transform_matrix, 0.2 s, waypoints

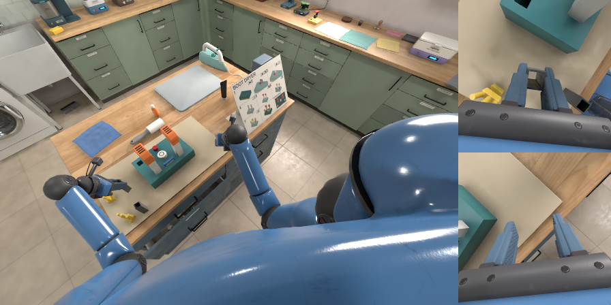R 544 -169 1036, 50 5 -86, -23 -96 -19, 52. L 516 306 1015, 31 -31 -90, -70 -71 0, 24. Base. Camera 94 -25 1710, 49 -19 -85, -36 -93 0
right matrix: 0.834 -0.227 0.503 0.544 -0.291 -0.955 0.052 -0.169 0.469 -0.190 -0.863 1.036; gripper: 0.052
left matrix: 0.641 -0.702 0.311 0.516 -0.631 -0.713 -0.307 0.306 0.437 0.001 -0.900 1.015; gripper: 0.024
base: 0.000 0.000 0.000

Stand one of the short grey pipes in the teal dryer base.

right matrix: 0.834 -0.227 0.502 0.544 -0.291 -0.955 0.052 -0.169 0.468 -0.190 -0.863 1.036
left matrix: 0.550 -0.789 0.275 0.562 -0.707 -0.615 -0.348 0.281 0.444 -0.003 -0.896 1.032; gripper: 0.000
